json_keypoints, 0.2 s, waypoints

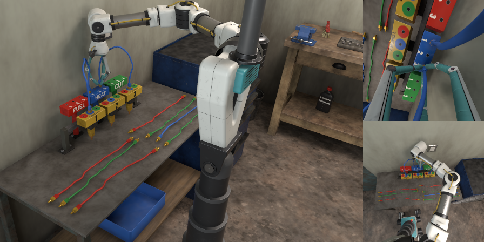R 692 -247 191, 1 -1 -100, 98 -19 1, 7, tips 0 -8 196, 9 6 198, -9 7 197. Base. Camera -290 876 929, 38 -76 -53, -87 -49 8
{"arm": {"points": [690.7, -246.3, 311.5, 679.1, -244.8, 191.3, 705.4, -249.9, 191.7], "thumb": [0.0, -7.7, 196.1], "index": [8.5, 6.0, 197.9], "middle": [-9.3, 6.6, 197.1]}, "base": [0.0, 0.0, 0.000]}

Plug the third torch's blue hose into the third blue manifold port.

{"arm": {"points": [689.2, -245.7, 292.8, 655.1, -239.8, 172.8, 723.2, -252.7, 172.8], "thumb": [0.0, 21.9, 182.1], "index": [-31.5, -18.1, 172.9], "middle": [30.6, -17.2, 173.8]}, "base": [-0.3, 0.0, 0.000]}
